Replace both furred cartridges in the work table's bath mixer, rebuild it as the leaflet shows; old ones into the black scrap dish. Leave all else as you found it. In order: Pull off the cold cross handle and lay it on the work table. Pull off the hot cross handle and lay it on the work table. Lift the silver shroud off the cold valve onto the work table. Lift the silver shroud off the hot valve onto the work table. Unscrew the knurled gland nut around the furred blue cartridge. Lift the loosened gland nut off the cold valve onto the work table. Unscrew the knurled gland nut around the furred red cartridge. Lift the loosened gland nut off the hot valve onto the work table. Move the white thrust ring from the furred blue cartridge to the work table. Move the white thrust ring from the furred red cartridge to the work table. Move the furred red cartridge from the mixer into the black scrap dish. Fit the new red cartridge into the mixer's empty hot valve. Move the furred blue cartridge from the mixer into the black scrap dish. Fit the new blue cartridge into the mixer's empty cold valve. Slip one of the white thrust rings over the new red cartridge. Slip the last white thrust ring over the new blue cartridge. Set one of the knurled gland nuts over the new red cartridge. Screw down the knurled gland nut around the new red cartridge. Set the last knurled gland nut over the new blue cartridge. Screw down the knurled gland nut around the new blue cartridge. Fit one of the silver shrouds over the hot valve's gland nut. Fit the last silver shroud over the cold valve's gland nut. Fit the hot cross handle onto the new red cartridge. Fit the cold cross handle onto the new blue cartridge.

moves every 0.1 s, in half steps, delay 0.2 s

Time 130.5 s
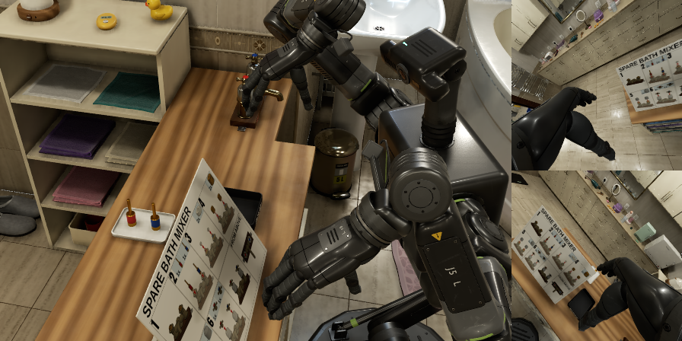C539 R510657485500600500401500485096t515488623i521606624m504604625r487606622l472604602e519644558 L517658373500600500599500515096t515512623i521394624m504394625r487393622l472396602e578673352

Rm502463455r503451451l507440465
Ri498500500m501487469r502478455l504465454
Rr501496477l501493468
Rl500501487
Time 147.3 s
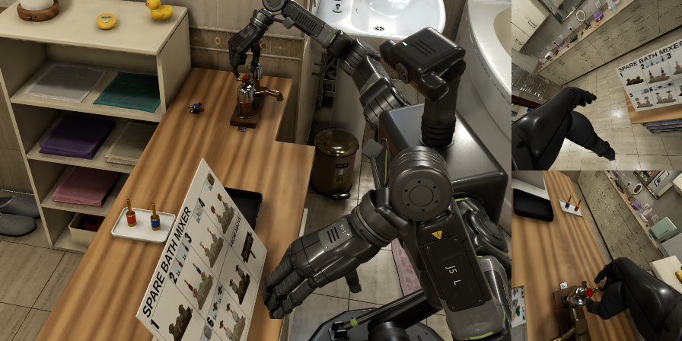C539 R493718625500600500416500446022t515521624i515573626m507543574r490540566l478539560e576704620 L517658373500600500599500515096t515512623i521394624m504394625r487393622l472396602e578673352

R502498499
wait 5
R499498498
hold
hold
hold
R499510498t500504501i500494500
R501524497
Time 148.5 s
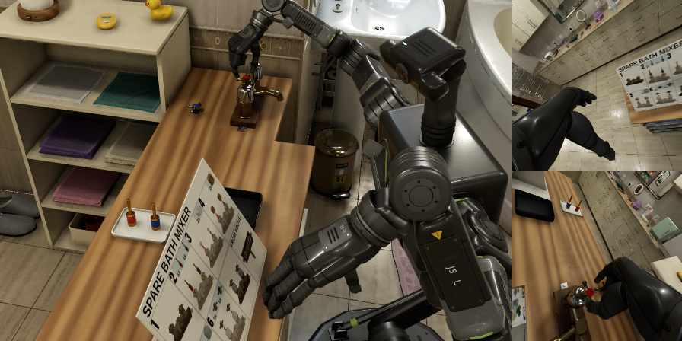C539 R493718625500600500416500445022t515521624i515573626m507543574r490540566l478539560e576704620 L517658373500600500599500515096t515512623i521394624m504394625r487393622l472396602e578673352

R502530499t500505500
R500526500t500504499i500496499
R499516498t500502500i500499500
R501504497
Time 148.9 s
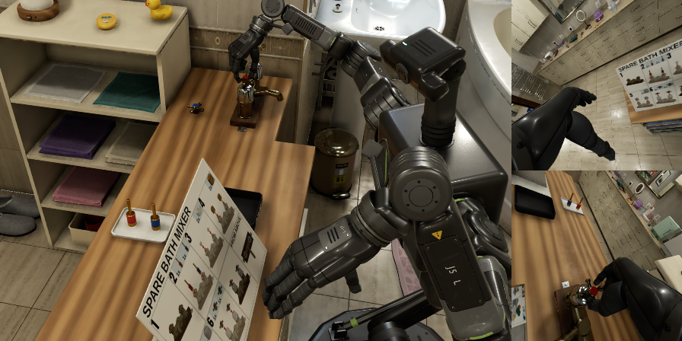C539 R493723625500600500416500445015t515526625i516567626m507543574r490540566l478539560e578705620 L517658373500600500599500515096t515512623i521394624m504394625r487393622l472396602e578673352

hold
hold
Rt500504500i500496500
R500498500t500506500i500494500
Rt500506500i500494500
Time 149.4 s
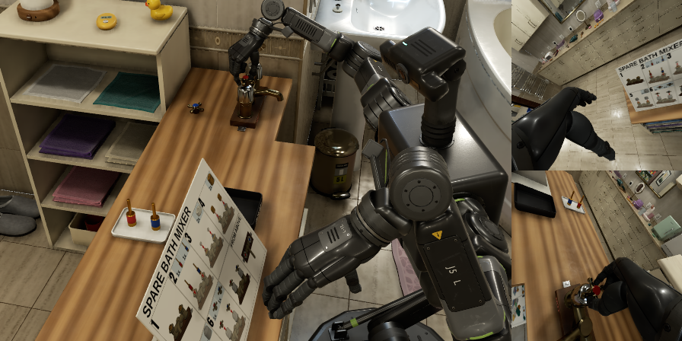C539 R493724625500600500416500445013t515527625i516567626m507543574r490540566l478539560e579705620 L517658373500600500599500515096t515512623i521394624m504394625r487393622l472396602e578673352

Rt499500500i500494500
Rt499504499i500497499
Rt500509497i501493497m500500499r500500499l501500499
Rt501515496i502489496m500500497r500500497l501500497
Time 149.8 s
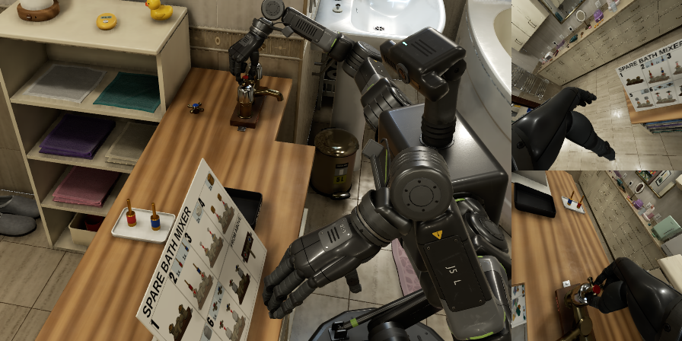C539 R493724625500600500416500445008t515529625i515561626m507543574r490540566l478539560e579705620 L517658373500600500599500515096t515512623i521394624m504394625r487393622l472396602e578673352

Rt502516495i502487496
R501496497m500500497r500500497l501500497
R501488497m500500497r500500497l501501497
R499476498m500500497
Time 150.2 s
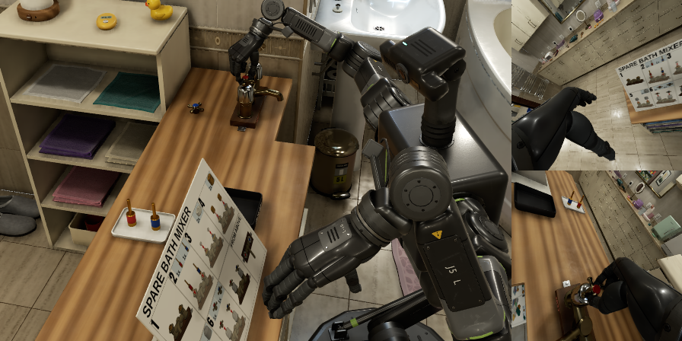C539 R493724625500600500416500445006t515531625i516560625m507543571r490540563l479539557e579705620 L517658373500600500599500515096t515512623i521394624m504394625r487393622l472396602e578673352

R498460497m500500497r500501497l500500498
R498452497m500500497l500500498
R494448494
R487454494m500500497r500501498l500501498
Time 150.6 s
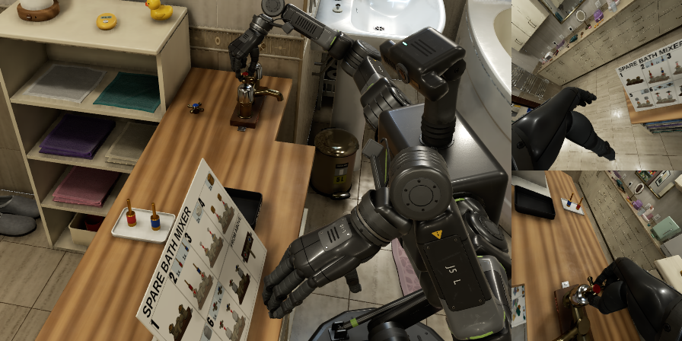C539 R493720625500600500416500445006t515531624i515561626m507544568r490540560l479540554e577704620 L517658373500600500599500515096t515512623i521394624m504394625r487393622l472396602e578673352

R469478486500498500500
R451508480500496500500
R439540476500494500500i502486495m500501498r500501498l500501499
R435562473500494500500
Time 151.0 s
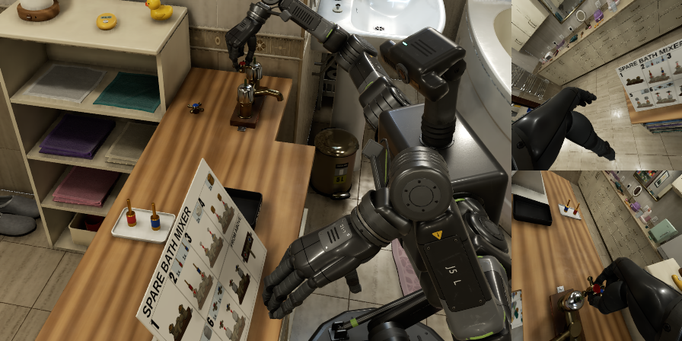C539 R489712624500600500417500445006t515532624i515561626m507544564r490541557l479540552e573700620 L517658373500600500599500515096t515512623i521394624m504394625r487393622l472396602e578673352

R438578474500496500500
R445586477501496502500
R450588479501496502500
R450588479501496502500
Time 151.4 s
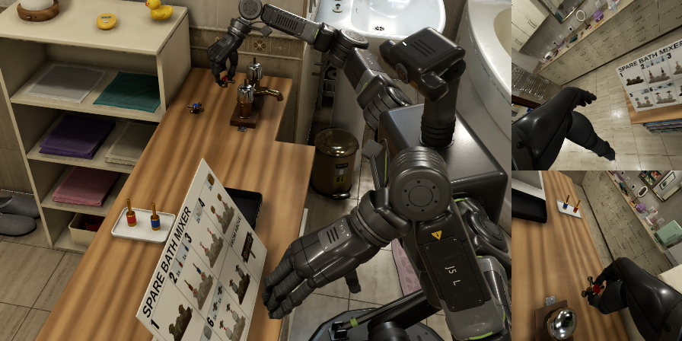C539 R476724619501600500419500442006t515532624i515561626m507545563r490542556l478541551e566695620 L517658373500600500599500515096t515512623i521394624m504394625r487393622l472396602e578673352

R454586481e457484491
R460580484501498502500e456488489
R472568489
R487556494
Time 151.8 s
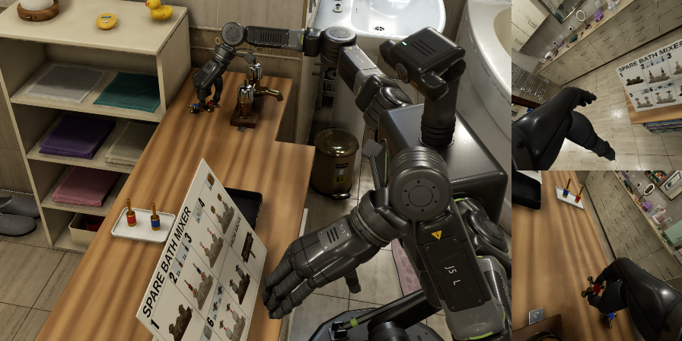C539 R466743615501600500421501439006t515532624i515561626m507545563r490542556l478541551e558692618 L517658373500600500599500515096t515512623i521394624m504394625r487393622l472396602e578673352

R495534496
R502520499498498501500
hold
R502500499500500500500
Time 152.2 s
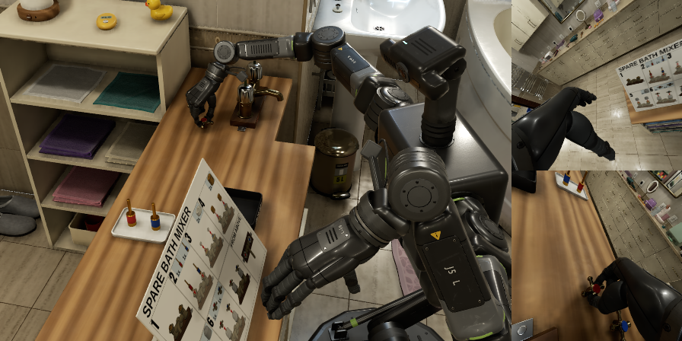C539 R461755613501600500421501439006t515532624i515561626m507545563r490542556l478541551e553692616 L516658373500600500599500515096t515512623i521394624m504394625r487393622l472396602e579673352

hold
hold
hold
hold
